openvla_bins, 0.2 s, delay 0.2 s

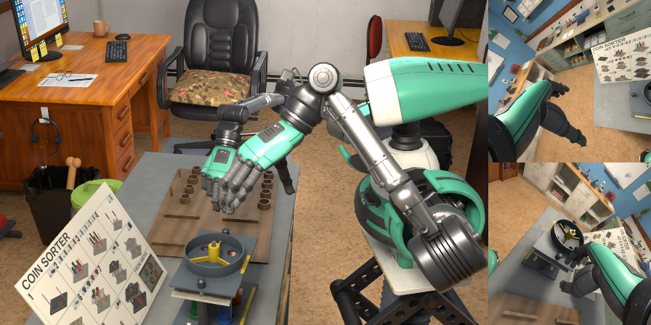R -49 99 1472, -4 89 45, -26 42 -87, 36, tips 14 21 125, 24 72 126, 6 72 125, -10 40 66, -22 39 59. L 23 54 994, -1 89 46, 93 -16 33, 96, tips 15 12 123, 21 -106 124, 4 -106 125, -13 -107 122, -28 -104 102. Base. Camera 977, 1 -89 -45

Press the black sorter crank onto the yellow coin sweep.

132 117 165 128 127 127 96 128 128 128 128 128 128 128 128 128 128 128 128 128 128 128 128 128 128 128 128 128 255 128 128 128 128 128 128 128 128 128 128 128 128 128 128 128 128 128 128
